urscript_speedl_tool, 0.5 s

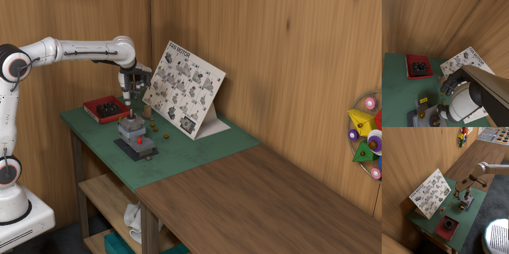R -220 1037 2051, 0 100 0, 22 0 98, 36, tips 22 37 177, 33 95 178, 9 95 178, -14 57 94, -30 55 84. Camera 1217, 1 49 87, 100 -2 0

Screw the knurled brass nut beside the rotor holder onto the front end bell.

speedl(in_tool([-0.062, 0.122, 0.056, 0.00, 0.00, 0.68]), a=5)
rq_move(187)
set_thumb([0.000, 0.000, 0.000])
set_index([0.000, 0.000, 0.000])
set_middle([0.000, 0.000, 0.000])
set_ring([0.000, 0.000, 0.000])
set_little([0.000, 0.000, 0.000])
